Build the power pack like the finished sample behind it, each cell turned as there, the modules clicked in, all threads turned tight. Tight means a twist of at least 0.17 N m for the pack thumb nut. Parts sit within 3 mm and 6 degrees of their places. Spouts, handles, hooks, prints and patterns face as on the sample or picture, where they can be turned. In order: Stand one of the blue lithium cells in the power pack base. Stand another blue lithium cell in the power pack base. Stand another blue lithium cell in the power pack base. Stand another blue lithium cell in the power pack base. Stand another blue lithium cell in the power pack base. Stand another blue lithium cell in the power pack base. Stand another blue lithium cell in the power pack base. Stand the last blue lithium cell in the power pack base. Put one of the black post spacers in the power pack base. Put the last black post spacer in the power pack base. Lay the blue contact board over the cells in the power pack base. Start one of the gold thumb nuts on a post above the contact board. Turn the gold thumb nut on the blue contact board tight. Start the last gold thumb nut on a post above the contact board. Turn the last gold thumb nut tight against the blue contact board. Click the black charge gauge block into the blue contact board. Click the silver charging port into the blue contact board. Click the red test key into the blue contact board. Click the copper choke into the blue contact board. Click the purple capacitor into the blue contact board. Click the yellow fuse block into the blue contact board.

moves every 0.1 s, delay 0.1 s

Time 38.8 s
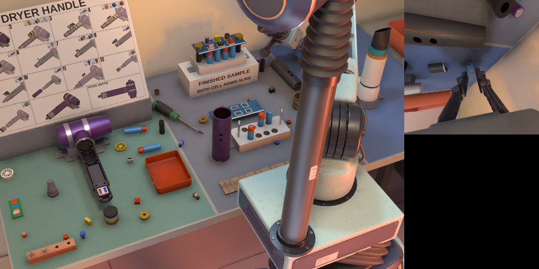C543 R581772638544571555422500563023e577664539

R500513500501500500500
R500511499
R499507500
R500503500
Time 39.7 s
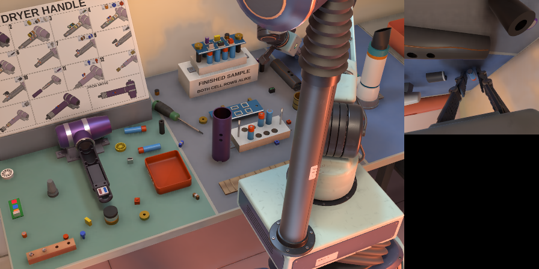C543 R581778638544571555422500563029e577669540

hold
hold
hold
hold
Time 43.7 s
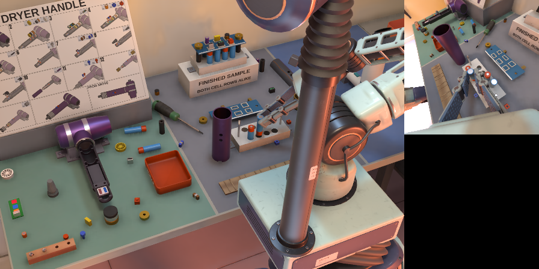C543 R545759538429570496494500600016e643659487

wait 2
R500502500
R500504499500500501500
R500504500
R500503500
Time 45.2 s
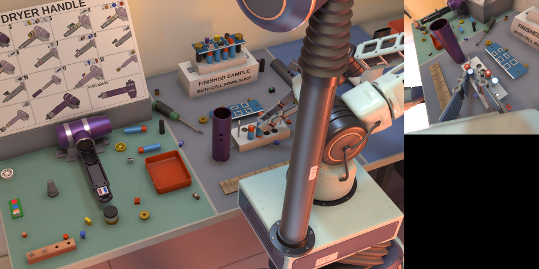C543 R545763538429570496494500600016e643662489

R500506500
R500504500
R500502500
hold
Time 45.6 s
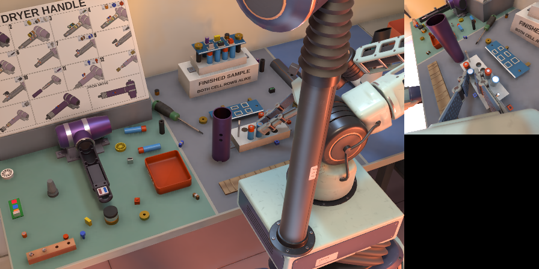C543 R545765538428570496494500600016e644664490

hold
R501501500500500500513
hold
hold
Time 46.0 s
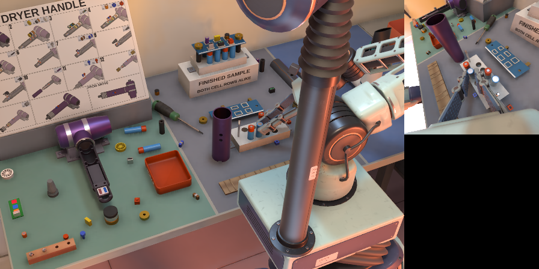C543 R545766538428570496494500600022e644664490

hold
R500494500
R499483500
R497469500500499499500
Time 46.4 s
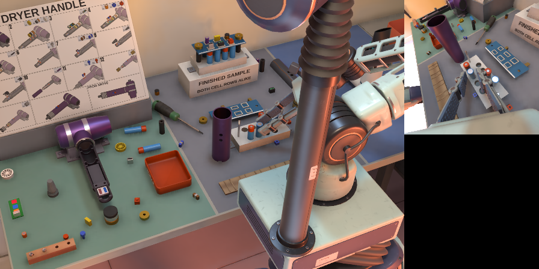C543 R545764538428570496494500600029e644663489

R493456499500498498500
R485452498500497498500
R475454497500496498500
R464462497500496498500
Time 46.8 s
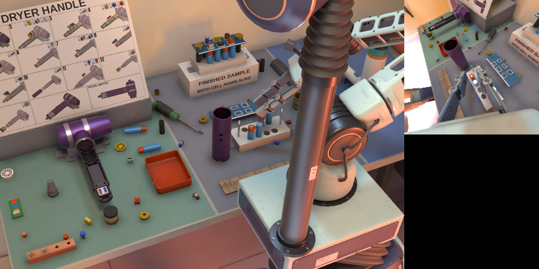C543 R541745538431572494491499600029e639650485

R455471496500496498500
R448479496500496498500
R446487496500496498500
R446493496500496498500
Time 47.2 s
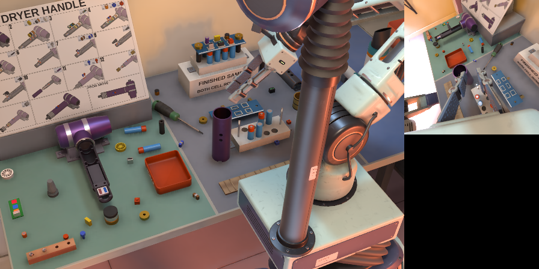C543 R521733536435575490485500599029e627638492

R446498495501496498500
R447504495501497498500
R447510496501497498500
R450517496501497498500
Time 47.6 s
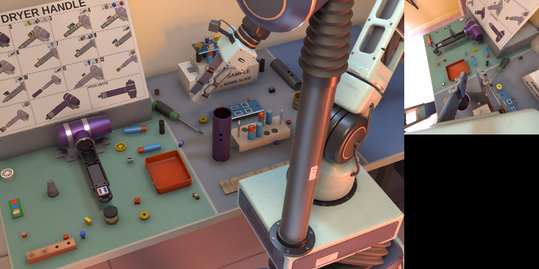C543 R497734533439578487479500598029e608633506

R452525496501497498500
R459534497501497498500
R469542498501497498500
R479547499501496498500
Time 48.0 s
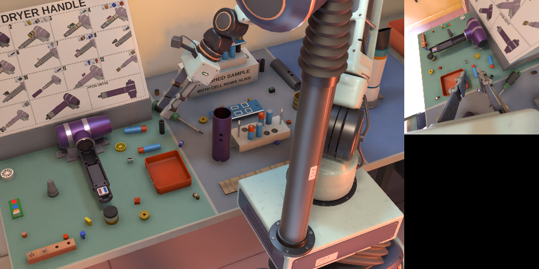C543 R477746531442580484474501596029e587636520

R487550500501497497500
R493545500501498497500
R498533500501498498500
R501520500
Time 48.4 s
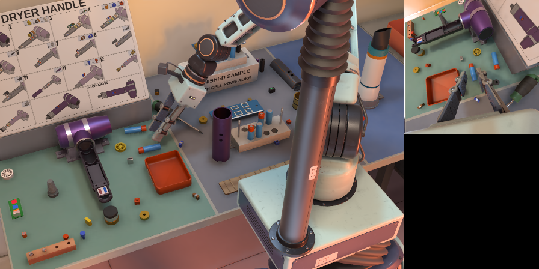C543 R471766531446582481469501595029e573647531

R501510500
R500504500
R500501500
hold
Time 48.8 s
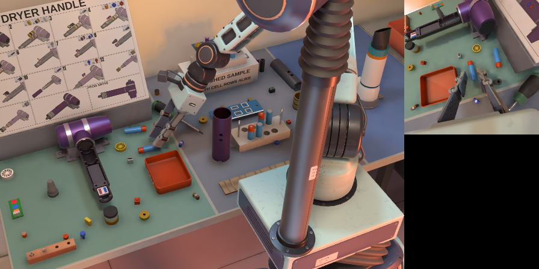C543 R471770531447583481469501595029e571650533

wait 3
R500504500
R500509500501500500500
R500512500
R500512499
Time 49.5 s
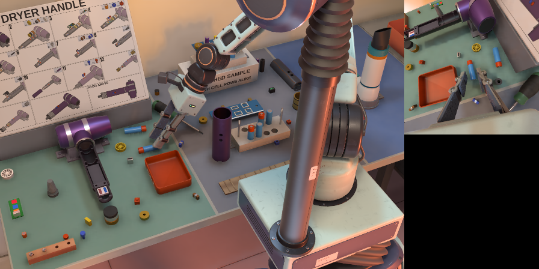C543 R471772531447583482469500595029e570651534

R500509500
R500507500
R500504500
hold
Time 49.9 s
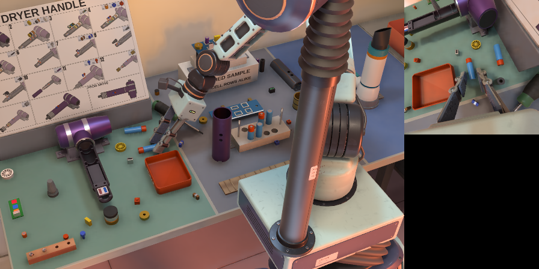C543 R471776531447583482469500595029e568654535

hold
R500500500500500500471
hold
hold
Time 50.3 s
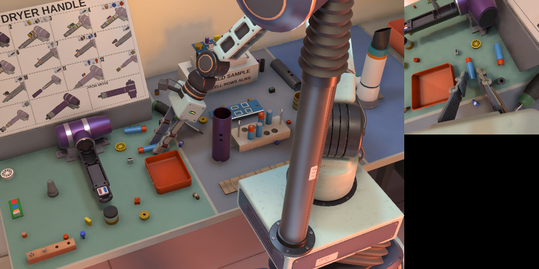C543 R471777531447583482469500595023e568654535

hold
hold
hold
hold
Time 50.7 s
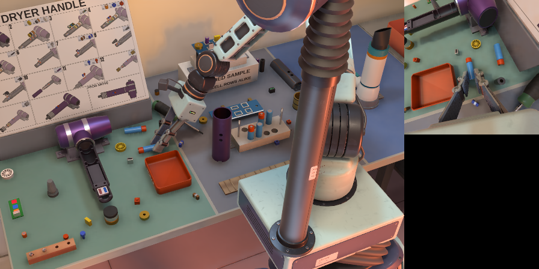C543 R471777531447583482469500595016e568654535

hold
R500496500501500498500
R500488500501501496500
R501480500502502492500
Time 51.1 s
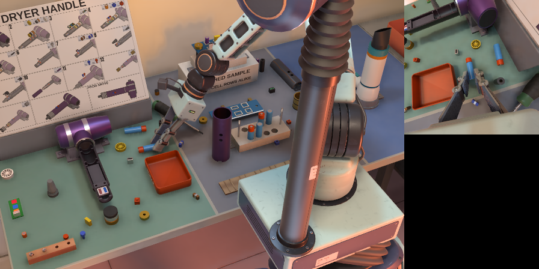C543 R472775531448584483469500595016e567653534

R504473502504503487500
R507471503505505484500
R510471503505505483500
R515473504504505483500
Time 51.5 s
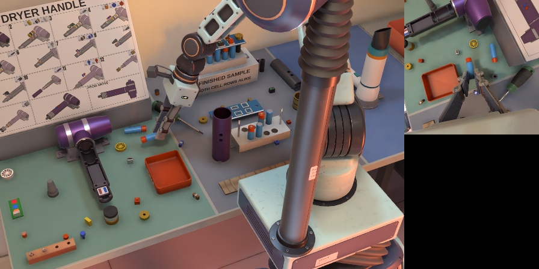C543 R474764532465593491474500597016e556635522

R519476506504505483500
R523479506504505483500
R526483507503505482500
R528487507503505482500
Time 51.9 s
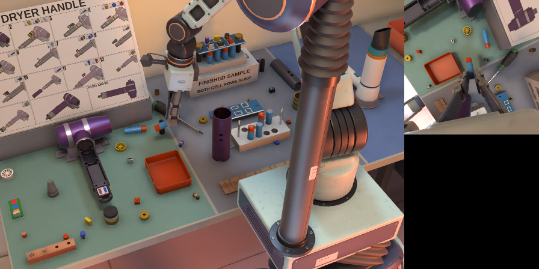C543 R483754534489599498481500598016e546623507

R530491508503505482500
R530494508502505482500
R531496507501505482500
R531498507501504482500
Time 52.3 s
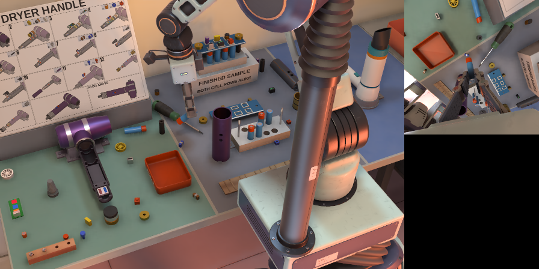C543 R496750537516599501489500599016e540621501

R532499508502504482500
R531501508501505482500
R530501507501505482500
R531502507500505482500
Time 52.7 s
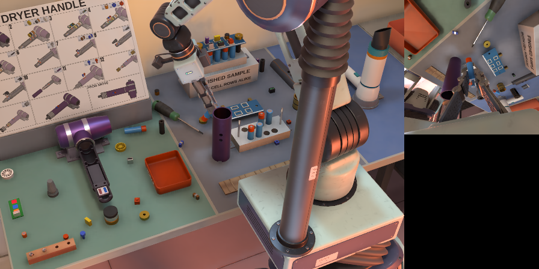C543 R510750541541591501496501600016e534624503

R531502507500505482500
R531504507500505482500
R530506507500504482500
R529508507499504482500
